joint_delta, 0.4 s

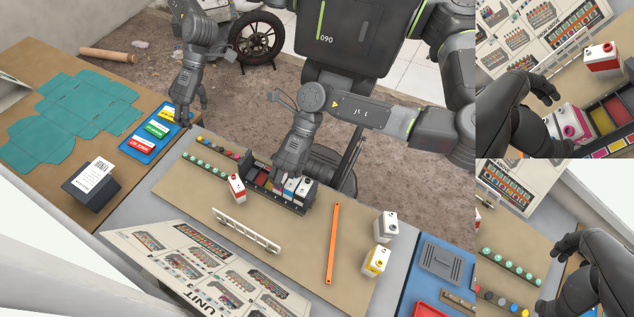R joints 110 72 -108 129 61 -67 65, 421 -273 202, 0 0 -100, 100 0 0, 64, tips 15 7 124, 23 86 125, 6 87 126, -10 40 66, -22 39 59. L joints 89 22 -100 117 46 -86 99, 424 13 124, 0 0 -100, -100 1 0, 57, tips 15 -10 125, 24 -82 125, 7 -82 126, -10 -43 56, -22 -41 51. Torso joints 324. Base. Camera 787 156 772, -44 -35 -83, -53 84 -8

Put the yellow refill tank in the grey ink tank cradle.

R499499499500498500501501t500500500i500499500m500500500l500500500 L541655512544539560398521t500510500i500489500m500489500r500502508l501502507 T501 B500500500
